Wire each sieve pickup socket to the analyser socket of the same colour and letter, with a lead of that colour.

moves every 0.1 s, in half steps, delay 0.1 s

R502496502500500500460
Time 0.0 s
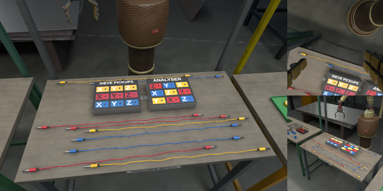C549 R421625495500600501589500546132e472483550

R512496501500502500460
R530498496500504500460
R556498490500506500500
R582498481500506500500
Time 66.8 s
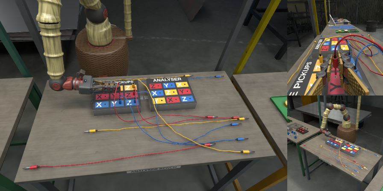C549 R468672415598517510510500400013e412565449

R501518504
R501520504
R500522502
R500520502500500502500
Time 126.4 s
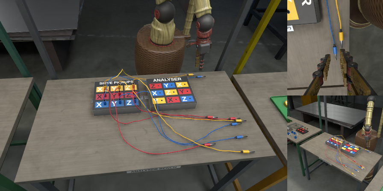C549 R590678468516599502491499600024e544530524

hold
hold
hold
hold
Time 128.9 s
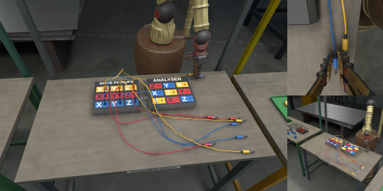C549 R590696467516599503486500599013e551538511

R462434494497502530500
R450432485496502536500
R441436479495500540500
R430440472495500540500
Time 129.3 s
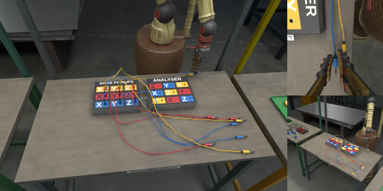C549 R583684465498600500486500599013e549531517

R423444467493502541500
R416450463493502541500
R413456460495502542500
R413458458495502540500
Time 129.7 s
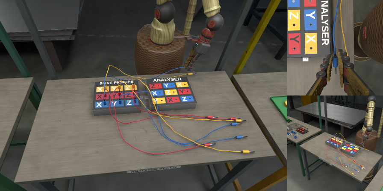C549 R567672459470595496487500599013e548529519

R417462457493500539500
R428468457493500541500
R437474459495500542500
R450480458495500542500
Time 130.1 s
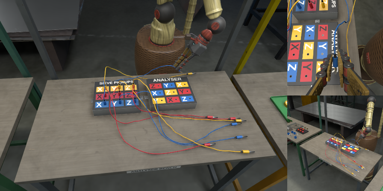C549 R549664448442581493488500599013e553531511

R459486456493500539500
R471494457493500539500
R479500458495500540500
R489506459495500542500
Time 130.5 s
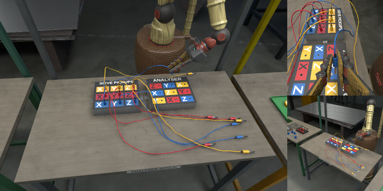C549 R542662440424565492489500599013e559536501

R495512456495500540500
R493516456495500540500
R485520458496500538500
R471522465495500534500
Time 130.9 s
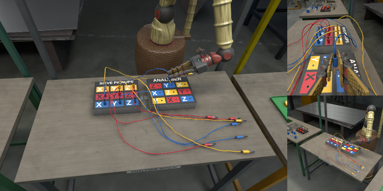C549 R541665430409540491490499599013e572550484

R459522470495500530500
R455518482498498520500
R461512491499498512500
R476504499
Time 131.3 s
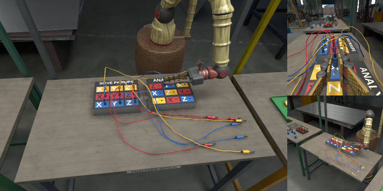C549 R533670423402518490490500600013e576564471

hold
hold
hold
hold
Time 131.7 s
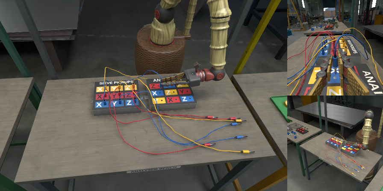C549 R531670423402517490490500599013e576565470

R496504499
R497512497
R496516499
R498516502
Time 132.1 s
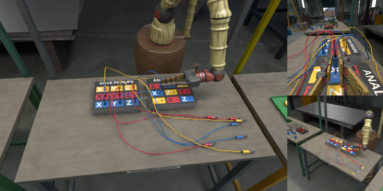C549 R531673422402517490490500600013e576567468

R498514502
R498512502
R498506502
hold
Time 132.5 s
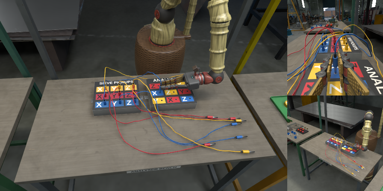C549 R531676422402517490490500599013e577569467

hold
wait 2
R498508502
R498518502498500498500
R498524502499500496500
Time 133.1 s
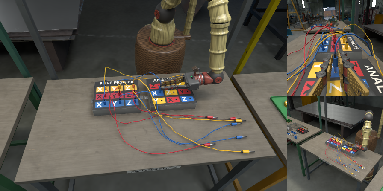C549 R531677422402517490490500599013e577570467

R498528502501500494500
R498528502
R496532501502500492500
R495528503
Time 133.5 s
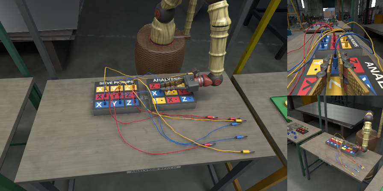C549 R531680422402517490490500600013e578573465

hold
hold
R495506503501500496500
R495500503500500500511
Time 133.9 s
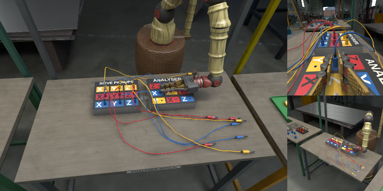C549 R531682422402518490490500600013e578574464

hold
hold
R495498503
hold
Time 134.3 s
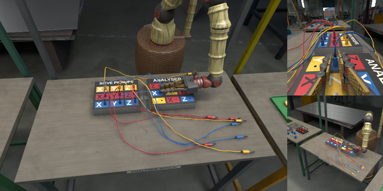C549 R531682422402517490490500600018e578574465

hold
R503496503
R518494504498500498500
R532488505499500494500
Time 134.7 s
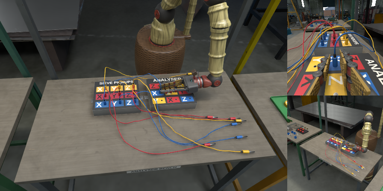C549 R532682422402518490490500600024e578574465

R543474508502500482500
R548462507503502470500
R551458499502502464500
R555462494504502462500
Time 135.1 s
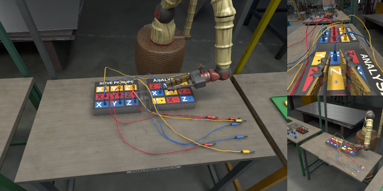C549 R541676423406532491490500600024e579565471

R561466483504502462500
R567472476504504462500
R571476469502504462500
R571478465502502462500
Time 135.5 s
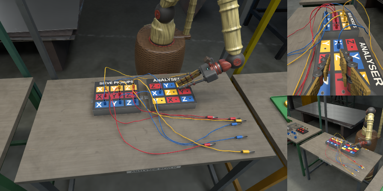C549 R555671419418557494492500600024e575552480

R571480465502502462500
R571482465502502462500
R572486463502502462500
R570490462502502462500
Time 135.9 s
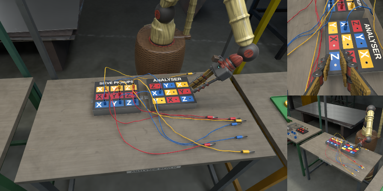C549 R571667411436577496494500600024e572547482

R569492464502502462500
R569494464502502462500
R569500464500504461500
R569504464500504461500
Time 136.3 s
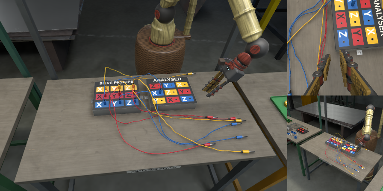C549 R588667402463593499496500600024e570546480

R571508465500502461500
R569512464501502459500
R567516466501502459500
R567518466500502461500
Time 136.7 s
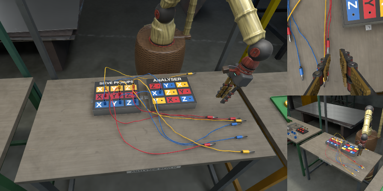C549 R602669395486599500497500600024e569547477

R562530469500502463500
R556538471502502466500
R541538480500502473500
R525530487500502482500
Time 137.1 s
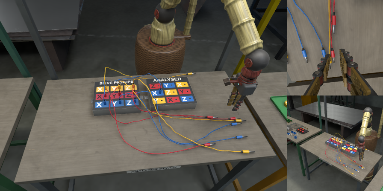C549 R615676388511599501498499600024e569552470

R511516496
R500504500499500496500
hold
hold
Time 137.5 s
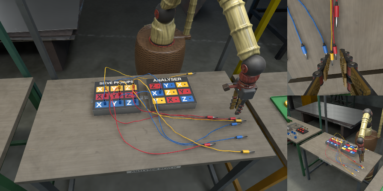C549 R618679387517599500499500600024e569555468

hold
hold
R500508502499498504500
R499520504500496510497
R499538504500494516500
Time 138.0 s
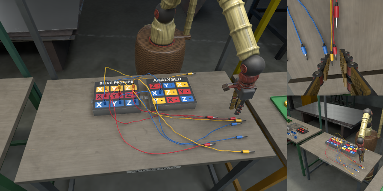C549 R618680387516599500498500600024e569555468

R499550504500494520496
R499554504498494518500
R499548504497496512500
R497534503499498506500
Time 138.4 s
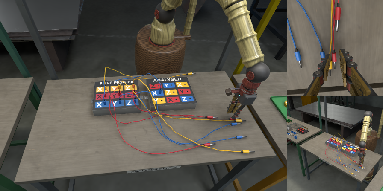C549 R618690387503600501494499600021e575562464

R497522503
R498508502
hold
hold
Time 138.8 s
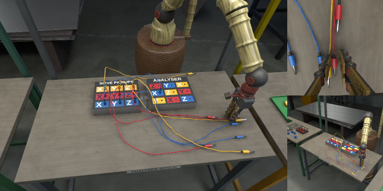C549 R618696387500600500493500600020e577565462

R500498502500500500480
hold
R498498502
hold
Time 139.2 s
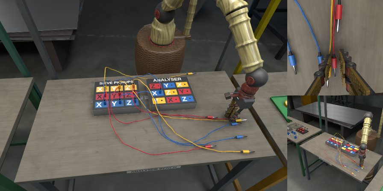C549 R618696387500600500493500600020e577565462

R497498503
hold
hold
hold
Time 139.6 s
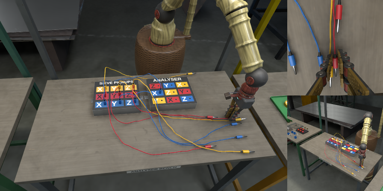C549 R618696388500600500493500600013e577565462

hold
hold
hold
hold
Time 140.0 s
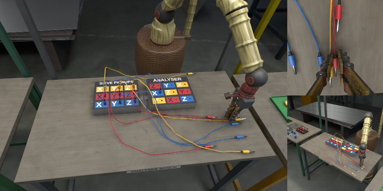C549 R618696388500600500493500600013e577565462

hold
hold
hold
R493482503499500504500
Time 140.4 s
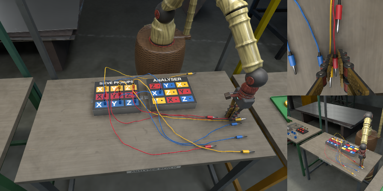C549 R618696388500600500493500600013e577565462

R485462503498500510500
R473442502498500520500
R460434505497498530500
R445432508498498536500
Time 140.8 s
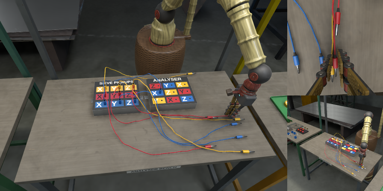C549 R615690388493600499493500600013e577562465

R430434509498500538500
R416442510498500536500
R405452514498500536500
R398460514498500534500
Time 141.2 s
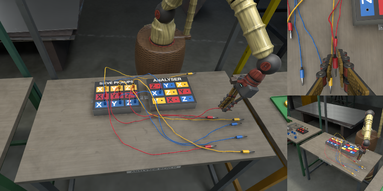C549 R602677389468595497492500600013e577557469

R396464516497500532500
R394468515497500530500
R394468517497500530500
R395470520497500532500
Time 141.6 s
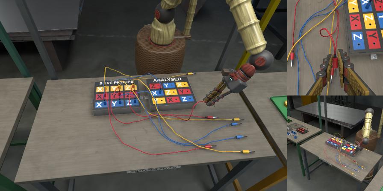C549 R578669393446584495491500600013e572552473

R396472526498500534500
R402474536498500538500
R408478543497500540500
R423486552497500540500
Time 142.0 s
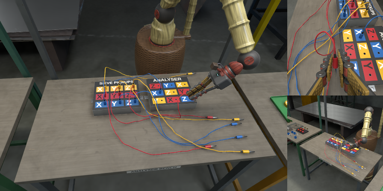C549 R559664397429570494491500600013e570550475

R438492560497500540500
R452498569497500540500
R464504578495500540500
R475510585496500538500
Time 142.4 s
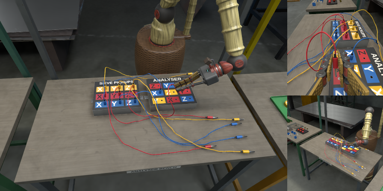C549 R546663409412547492491500600013e572552476

R483512586498500538500
R481514584498502538500
R474518580496502538500
R459522563497500532500
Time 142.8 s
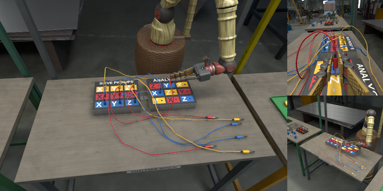C549 R542666429402517490490500599013e582563475

R448520542499500524500
R446516521498502516500
R457512507500502508500
R477506501499500504500
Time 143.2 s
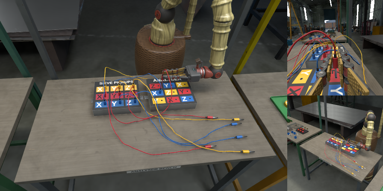C549 R533670436401502490490500599013e583570471

R493500503
hold
hold
hold
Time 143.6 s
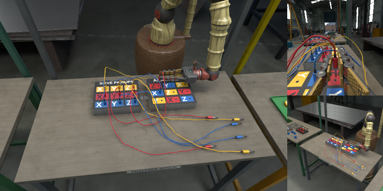C549 R531671436401500490490500599013e582572470

hold
R494504499
R491510496
R492514498
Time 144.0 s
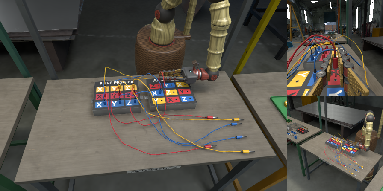C549 R530673435401500490490500599013e582573468

R496516499
R498516502501500496500
R498516502501500494500
R498514502501500486500
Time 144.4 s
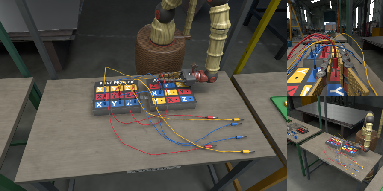C549 R530676435401501490490500599013e582575467

R498510502501500478500
R498508502501500476500
R500512502501500478500
R500518500502500482500
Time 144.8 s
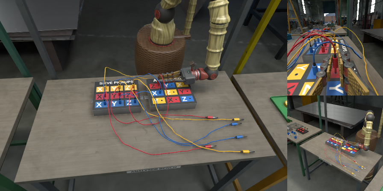C549 R529677435401513490490500599013e580569470

R500522500
R498518502
R498522502500500492500
R498526502
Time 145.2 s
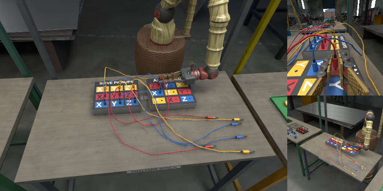C549 R529679435402516490490500599013e580570470

R498530502502500490500
hold
hold
hold
